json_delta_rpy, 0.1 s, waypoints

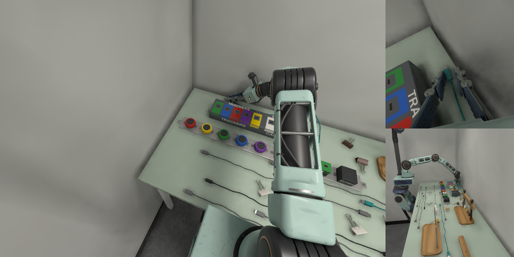R 719 230 26, 20 67 -71, 96 -29 0, 24. Base. Camera -13 163 724, 53 22 -82, 38 -92 0

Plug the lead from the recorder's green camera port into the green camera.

{"arm": {"position": {"x": -0.2, "y": -0.5, "z": -2.7}, "rotation": {"roll": -0.4, "pitch": 0.2, "yaw": 0.4}}, "base": {"forward": 0.1, "left": -0.2, "turn_left": 0.0}}
